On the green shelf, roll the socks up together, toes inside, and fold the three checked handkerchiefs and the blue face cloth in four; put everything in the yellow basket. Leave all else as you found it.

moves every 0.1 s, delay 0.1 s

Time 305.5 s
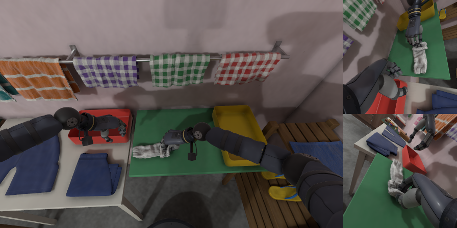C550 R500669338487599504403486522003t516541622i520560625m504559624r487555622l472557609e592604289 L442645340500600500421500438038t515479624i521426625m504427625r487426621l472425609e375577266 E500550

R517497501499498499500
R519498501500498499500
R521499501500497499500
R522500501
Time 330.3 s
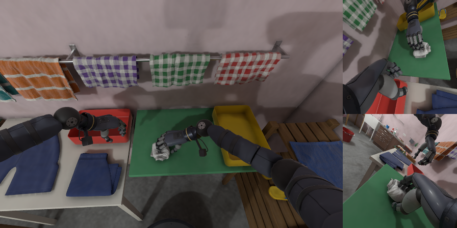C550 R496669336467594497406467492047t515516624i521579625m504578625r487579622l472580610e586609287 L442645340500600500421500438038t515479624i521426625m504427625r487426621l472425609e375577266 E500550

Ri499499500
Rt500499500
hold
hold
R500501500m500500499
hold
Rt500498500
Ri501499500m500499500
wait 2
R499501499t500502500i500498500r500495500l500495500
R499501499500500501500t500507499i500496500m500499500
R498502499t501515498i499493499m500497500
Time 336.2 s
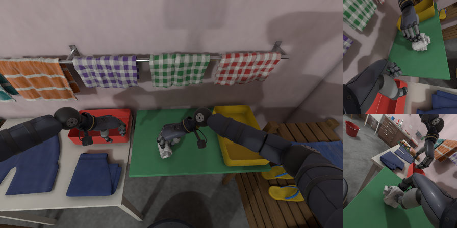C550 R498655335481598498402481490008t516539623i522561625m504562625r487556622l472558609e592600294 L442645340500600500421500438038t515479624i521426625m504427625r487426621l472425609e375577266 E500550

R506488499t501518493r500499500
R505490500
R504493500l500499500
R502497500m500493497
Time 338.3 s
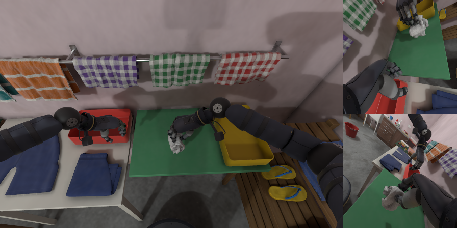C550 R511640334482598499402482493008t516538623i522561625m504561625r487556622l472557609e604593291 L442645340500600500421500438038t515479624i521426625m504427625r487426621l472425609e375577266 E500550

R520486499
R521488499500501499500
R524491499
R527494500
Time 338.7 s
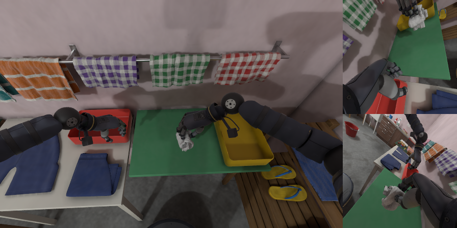C550 R520634334483599499402483494008t516538623i522561625m504561625r487556622l472557609e610589288 L442645340500600500421500438038t515479624i521426625m504427625r487426621l472425609e375577266 E500550

R529497500e517490489
R531498500
R531498500
R531498500
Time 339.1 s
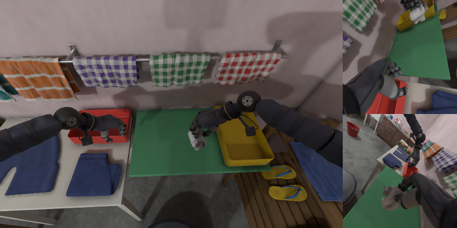C550 R533632334483599499402483494008t516538623i522561625m504561625r487556622l472557609e618585283 L442645340500600500421500438038t515479624i521426625m504427625r487426621l472425609e375577266 E500550

R531498500
R531499500
R530499500
R530498500
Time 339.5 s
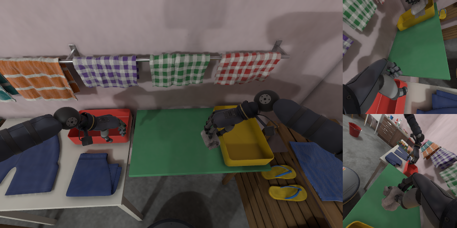C550 R547632334483599499402483494008t516538623i522561625m504561625r487556622l472557609e624582277 L442644340500600500421500438038t515479624i521426625m504427625r487426621l472425609e375577266 E500550

R530499500
R529500500
R527501500
R525503500e506493493
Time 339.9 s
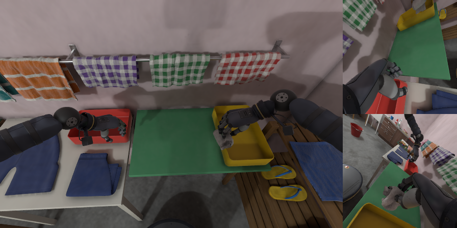C550 R560631335483599499402483494008t516538623i522561625m504561625r487556622l472557609e628579272 L442644340500600500421500438038t515479624i521426625m504427625r487426621l472425609e375577266 E500550

R524506501e505493495
R522507501e503497495
R520508500
R518509500
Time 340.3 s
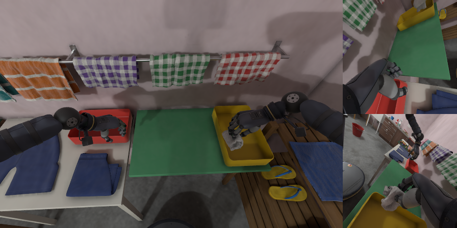C550 R570634335483599499402483494008t516538623i522561625m504561625r487556622l472557609e630578269 L442645340500600500421500438038t515479624i521426625m504427625r487426621l472425609e375577266 E500550

R516510500
R513511500
R509513500
R505515500
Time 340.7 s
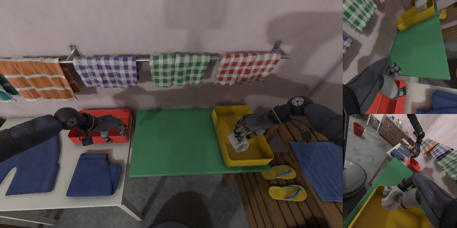C550 R577639335483599499402483494008t516538623i522561625m504561625r487556622l472557609e630578268 L442645340500600500421500438038t515479624i521426625m504427625r487426621l472425609e375577266 E500550

R502516500
R501516500
R500516500
R500516500
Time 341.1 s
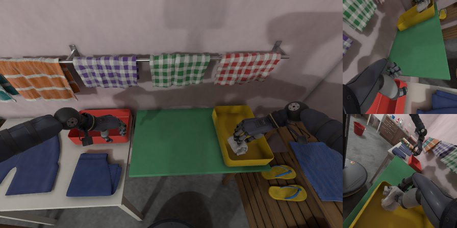C550 R578646335483599499402483494008t516538623i522561625m504561625r487556622l472557609e629581268 L442645340500600500421500438038t515479624i521426625m504427625r487426621l472425609e375577266 E500550

R501514500
R500510500
R500506500
hold
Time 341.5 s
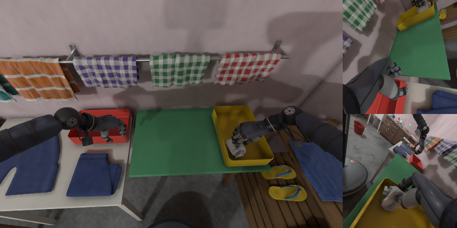C550 R578652335483599499402483494008t516538623i522561625m504561625r487556622l472557609e627584269 L442645340500600500421500438038t515479624i521426625m504427625r487426621l472425609e375577266 E500550

hold
hold
hold
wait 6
R502501500
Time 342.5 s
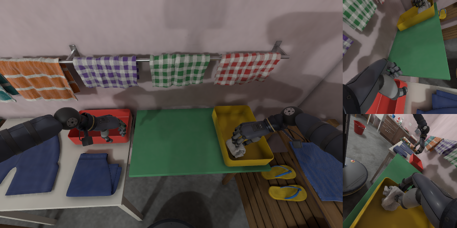C550 R578652335483599499402483494008t516538623i522561625m504561625r487556622l472557609e627584269 L442645340500600500421500438038t515479624i521426625m504427625r487426621l472425609e375577266 E500550

R503503500
R505505500
R507507500
R508507500
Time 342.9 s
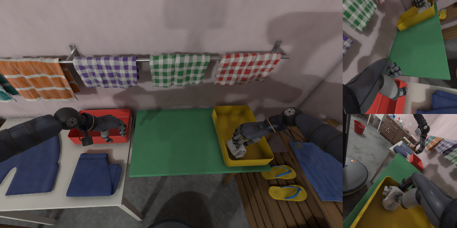C550 R579653335483599499402483494008t516538623i522561625m504561625r487556622l472557609e627585269 L442645340500600500421500438038t515479624i521426625m504427625r487426621l472425609e375577266 E500550

R507507500
R507507501500500499500
R507507501
R507507500500500499500
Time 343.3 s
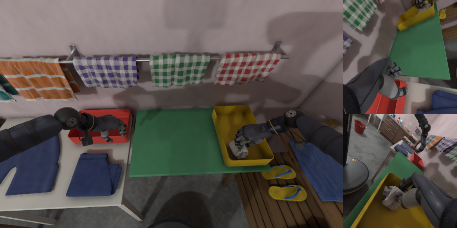C550 R583656336483599499402483494008t516538623i522561625m504561625r487556622l472557609e626586269 L442645340500600500421500438038t515479624i521426625m504427625r487426621l472425609e375577266 E500550

R507507500500500498500
R508507500
R508507500500500499500
R507507500500500499500e500499503
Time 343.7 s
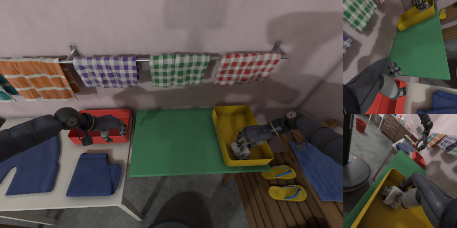C550 R586660336485599499401485494008t516538623i522561625m504561625r487556622l472557609e625587270 L442645340500600500421500438038t515479624i521426625m504427625r487426621l472425609e375577266 E500550

R507507500
R508507501500500498500
R507507500500500498500
R506508500501500497500
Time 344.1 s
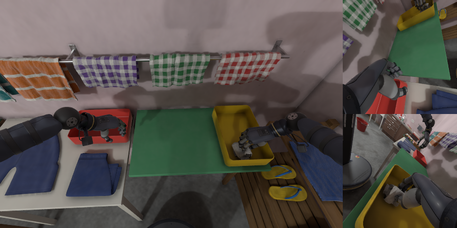C550 R590663336487599499401487494008t516538623i522561625m504561625r487556622l472557609e625587271 L442645340500600500421500438038t515479624i521426625m504427625r487426621l472425609e375577266 E500550

R505508500501500495500
R503507500500500495500
R502505500500500496500
hold
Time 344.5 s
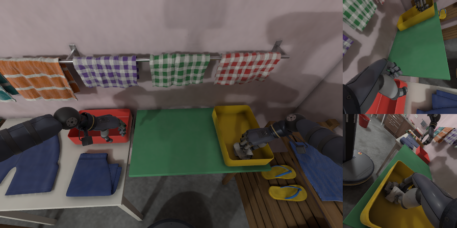C550 R592666336493600500400493494007t516538623i522561625m504561625r487556622l472557609e625587271 L442644340500600500421500438038t515479624i521426625m504427625r487426621l472425609e375577266 E500550

R501502500
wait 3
R501502500
hold
hold
R502502500t501517493i499488496m500494498
Rt501514495i499490497m500495499
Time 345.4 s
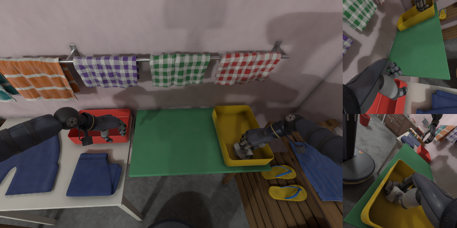C550 R592666336494600500400494494007t516538623i522561625m504561625r487556622l472557609e625587271 L442645340500600500421500438038t515479624i521426625m504427625r487426621l472425609e375577266 E500550

R502502500t501512496i499491497
Rt500508497i499493498m500497499r500501499l500502501
Rt500500499i500498499m501500500r500505499l500505501
R502503500t499495501i500501500m500502500r500507500l500507500
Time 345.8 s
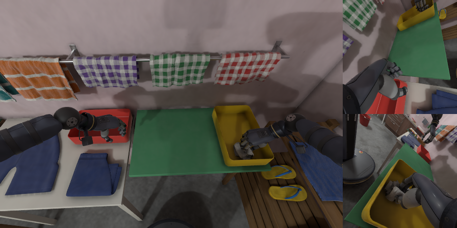C550 R593666336494600500400494494008t516537624i521561625m504560625r487555622l472557609e625587271 L442645340500600500421500438038t515479624i521426625m504427625r487426621l472425609e375577266 E500550

R502503500499500499500t500493501i500503500m500504501r500508500l500507500
Rt500494501i500504500m500504501l500505500
R501502499t500494500i500504500m500505501r500504500l500504500
R502502499i500505500m500505500r500503500l500503500
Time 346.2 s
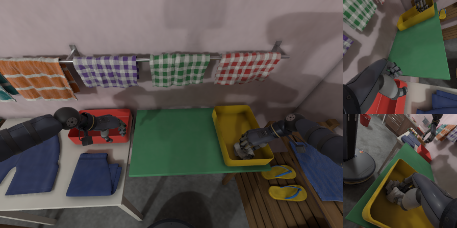C550 R593666337495600499400495494018t515530625i521563625m504563625r487564621l472565609e624587272 L442645340500600500421500438038t515479624i521426625m504427625r487426621l472425609e375577266 E500550

Ri500505500m500507500r500503500l500504500
R502501500500500499500i500505500
R502501500t500498500i500506500m500507501r500503500l500504500
R502501500500500499500m500506501
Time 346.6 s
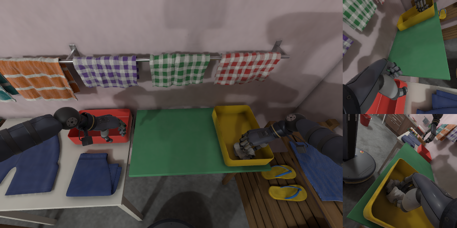C550 R594666336495600499400495494027t515526624i521568625m504568624r487567621l472569609e624587271 L442645340500600500421500438038t515479624i521426625m504427625r487426621l472425609e375577266 E500550

R501501499500500498500t500496500i500505500m500507501r500504500l500503500
R501501499l500502500
R501501500500500499500t500497500i500504501m500505501r500503500l500503500
R501501500500500499500
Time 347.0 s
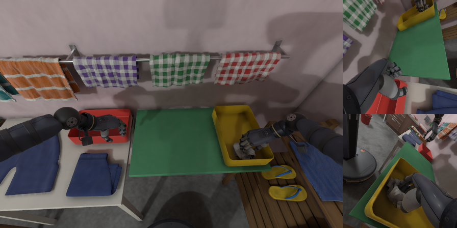C550 R595666336497600500400497494036t515523624i521574625m504574625r487571621l472573609e625586271 L442645340500600500421500438038t515479624i521426625m504427625r487426621l472425609e375577266 E500550

R501500500
R501498500500500499500i499500500m500501501
R500496500i500499500
R500496500i500498500m500499500
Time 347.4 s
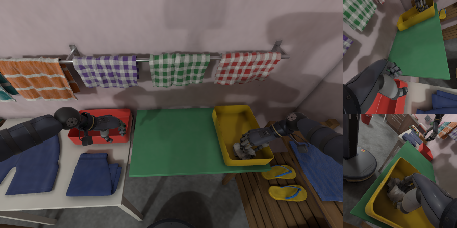C550 R595666336498600500400498494039t515522624i521576626m504576626r487573621l472575609e625586271 L442645340500600500421500438038t515479624i521426625m504427625r487426621l472425609e375577266 E500550

R500496500
R500495500i500498500m500499500
R500494500500500499500t500499500m500499500
R500495500m500499500
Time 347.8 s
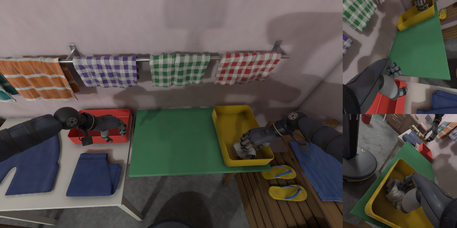C550 R595664336499600500400499494038t515521624i521574626m504575626r487573621l472575609e626585270 L442645340500600500421500438038t515479624i521426625m504427625r487426621l472425609e375577266 E500550

R500495500m500499500
R500495500
R500495500
R500495500
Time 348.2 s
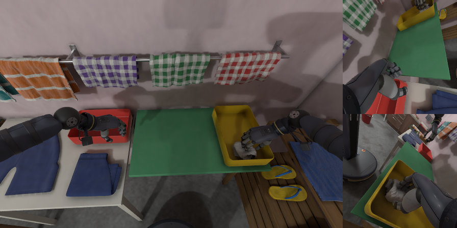C550 R595662336500600500400500494038t515521624i521573626m504574626r487573621l472575609e627584270 L442645340500600500421500438038t515479624i521426625m504427625r487426621l472425609e375577266 E500550

R501495500r500501500l500501500
R501495500
R500495500
R499496499500500499500
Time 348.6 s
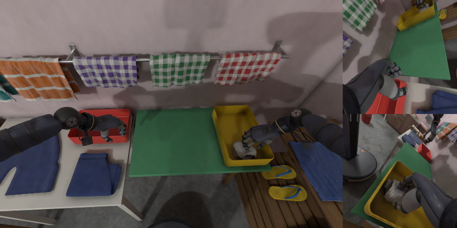C550 R596659336500600500400500494038t515521624i521573626m504573626r487573621l472576609e628583270 L442645340500600500421500438038t515479624i521426625m504427625r487426621l472425609e375577266 E500550

R500498499
R500499500
hold
hold
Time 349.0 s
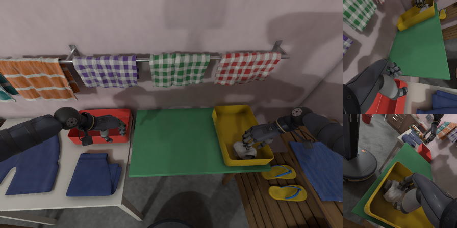C550 R596658336501600500400501494038t515521624i521573626m504573626r487574622l472576609e628582269 L442645340500600500421500438038t515479624i521426625m504427625r487426621l472425609e375577266 E500550

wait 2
R500499500
R500497500
R500496500
R500495499
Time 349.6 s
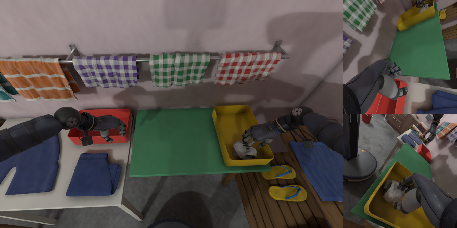C550 R596657336501600500400501494038t515521624i521573626m504573626r487574622l472576609e628582269 L442645340500600500421500438038t515479624i521426625m504427625r487426621l472425609e375577266 E500550

R500494499
R500494500
R500494500
R500494500
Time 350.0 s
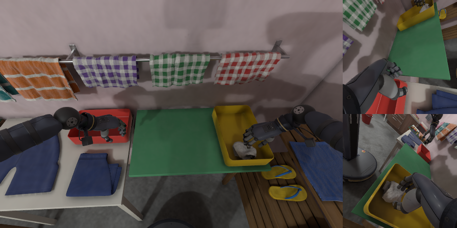C550 R596655336501600500400501494038t515521624i521573626m504573626r487574622l472576609e629581269 L442645340500600500421500438038t515479624i521426625m504427625r487426621l472425609e375577266 E500550

R498492500500501500500
R496489500500502500500
R495485500500505501500
R494483500500507501500
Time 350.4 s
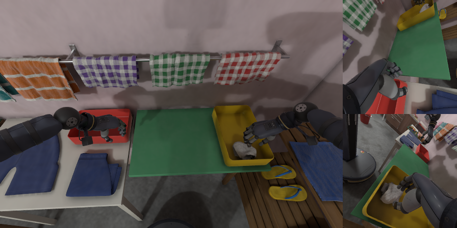C550 R594651336501600500400501497038t515521624i521573626m504573626r487574622l472576609e630579268 L442645340500600500421500438038t515479624i521426625m504427625r487426621l472425609e375577266 E500550

R493482499500508500500e507488493
R491482499500509500500e507488493
R489482499500510501500e507489491
R487484499500511501500
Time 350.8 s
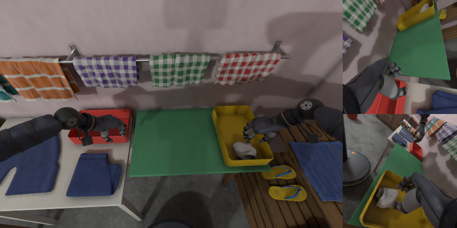C550 R591643336500600500400500510038t515521624i521573626m504573626r487574622l472576609e633575265 L442645340500600500421500438038t515479624i521426625m504427625r487426621l472425609e375577266 E500550

R485485499500512500500
R482486499500514500500
R482488499500515500500
R481489499500515500500
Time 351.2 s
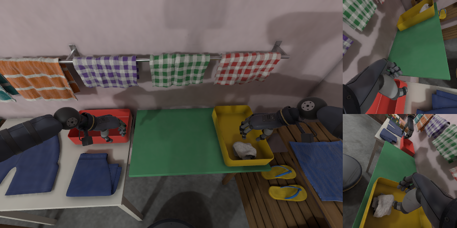C550 R584636336500600500404500530038t515521624i521573626m504573626r487574622l472576609e635571261 L442645340500600500421500438038t515479624i521426625m504427625r487426621l472425609e375577266 E500550

R481488499500515500500
R481488499500515500500
R481488499500515500500
R480487499500515501500
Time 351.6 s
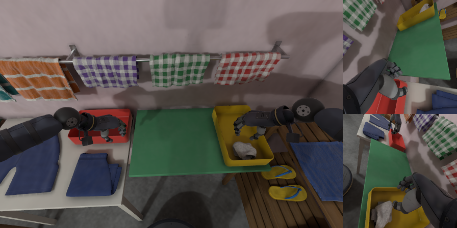C550 R575631335500600500414500551038t515521624i521573626m504573626r487574622l472576609e637568259 L442645340500600500421500438038t515479624i521426625m504427625r487426621l472425609e375577266 E500550

R480488499500515501500
R481489499500515500500
R485490499500512500500
R489493499500509500500
